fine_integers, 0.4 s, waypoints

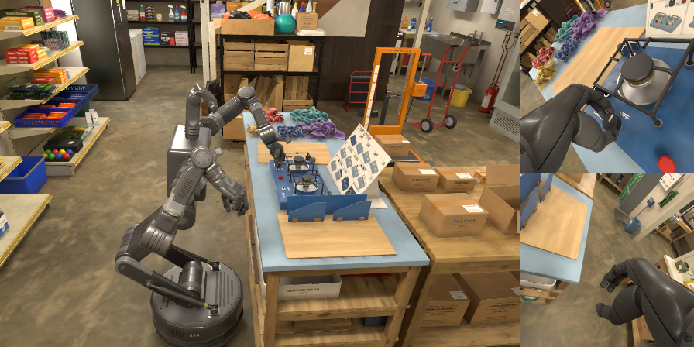R 203 -464 243, 0 0 -100, 94 -34 0, 26, tips 15 26 125, 24 67 125, 6 68 125, -10 40 66, -21 39 60. L 442 170 92, 5 -6 -100, -48 -88 3, 23, tips 16 -28 124, 24 -66 125, 6 -67 125, -10 -43 56, -22 -42 51. Base. Camera 185 -1485 962, 9 87 -49, 100 -8 3
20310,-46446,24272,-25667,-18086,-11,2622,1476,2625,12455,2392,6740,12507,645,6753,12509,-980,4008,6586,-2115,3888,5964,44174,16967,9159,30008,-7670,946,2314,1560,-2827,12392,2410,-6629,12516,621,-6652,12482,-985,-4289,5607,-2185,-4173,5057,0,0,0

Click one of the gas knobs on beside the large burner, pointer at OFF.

20361,-46520,24221,-25715,-18108,54,2596,1382,2707,12362,2307,6687,12505,640,6661,12486,-983,4013,6582,-2130,3931,5926,44174,16967,7959,30017,-7666,917,838,1911,-6046,10984,2103,-4791,11908,566,-4903,11748,-1001,-4269,5598,-2136,-4133,5083,-7,-17,0
